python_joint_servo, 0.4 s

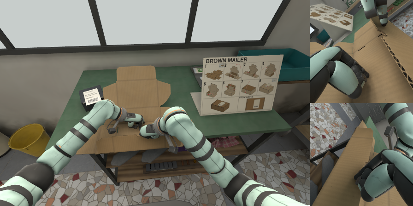R joints 27 14 -29 117 67 -105 3, 403 -18 906, 24 -6 -97, 24 97 0, 0, tips 18 37 68, 14 43 105, 5 36 63. L joints 42 23 -34 80 95 -77 -20, 486 21 853, -7 -18 -98, -23 96 -16, 0, tips 18 -37 67, 14 -40 105, 5 -37 63. Torso joints 283. Base. Head -6 41. Camera 118 -9 1412, 69 -8 -72, -11 -99 1
right.servo_j([0.463, 0.236, -0.509, 2.050, 1.163, -1.837, 0.060])
right.gripper.move(0.000)
right.move_thumb(0.018, 0.037, 0.068)
right.move_index(0.014, 0.043, 0.105)
right.move_middle(0.005, 0.036, 0.063)
left.servo_j([0.736, 0.398, -0.593, 1.391, 1.666, -1.346, -0.352])
left.gripper.move(0.000)
left.move_thumb(0.018, -0.037, 0.067)
left.move_index(0.014, -0.040, 0.105)
left.move_middle(0.005, -0.037, 0.063)
torso.move(0.283)
base.move(0.000, 0.000, 0.000)
head.move(-0.108, 0.722)

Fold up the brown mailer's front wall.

right.servo_j([0.348, 0.262, -0.617, 2.226, 0.934, -1.764, -0.032])
right.move_thumb(0.018, 0.037, 0.067)
right.move_index(0.013, 0.042, 0.105)
right.move_middle(0.006, 0.035, 0.062)
left.servo_j([0.730, 0.393, -0.597, 1.381, 1.656, -1.340, -0.362])
left.move_thumb(0.019, -0.038, 0.068)
left.move_index(0.013, -0.043, 0.106)
